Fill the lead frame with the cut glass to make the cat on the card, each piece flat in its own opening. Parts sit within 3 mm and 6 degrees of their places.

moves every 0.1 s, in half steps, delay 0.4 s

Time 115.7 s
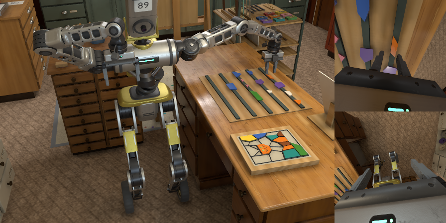C533 R450647537500600500403500478110e380606546 L643720691500600499599500515035e584639659

hold
L503518498500498500500
L507534496500494500500
L508538498
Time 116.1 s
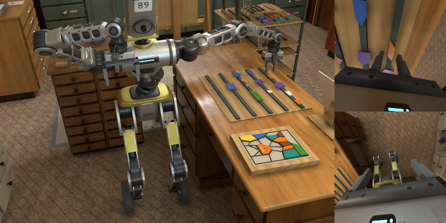C533 R450647537500600500403500478110e380606546 L643720693500600500599500515035e584641660

L503530501
L500518500
hold
hold
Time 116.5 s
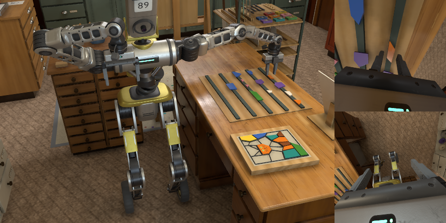C533 R450647537500600500403500478110e380606546 L644726692500600499598500518035e583648662

hold
hold
L500500500500500500480
hold
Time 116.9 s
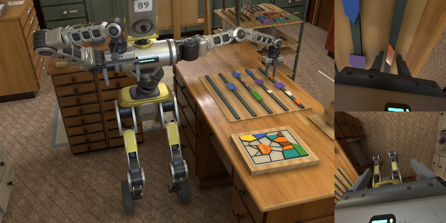C533 R450647537500600500403500478110e380606546 L644728692500600500598500518035e582650663

hold
hold
hold
hold
L502486499e491492508
